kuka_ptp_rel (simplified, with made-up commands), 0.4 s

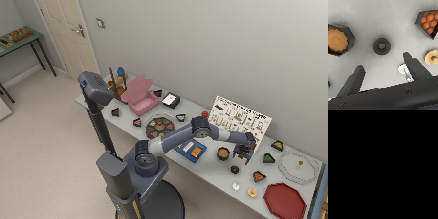R joints 50 64 49 0 67 -50, 455 -467 149, -1 1 -100, 1 -100 -1, 77. Torso joints 513. Base. Camera -432 -544 1476, 54 42 -73, 58 -81 -4

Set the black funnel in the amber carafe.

PTP_REL {A1 0.06, A2 3.29, A3 0.49, A4 0.00, A5 -3.79, A6 -0.06}
